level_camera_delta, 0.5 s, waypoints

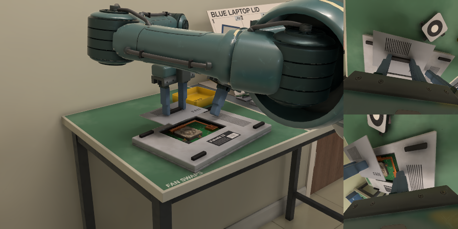R 113 380 997, -35 87 -35, 62 49 61, 0. L 0 349 948, 0 100 0, 71 0 71, 48. Base. Camera 425, -1 36 93, 100 2 0

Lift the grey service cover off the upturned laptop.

R456484455524500476556 L387510535500500500490 B500500500
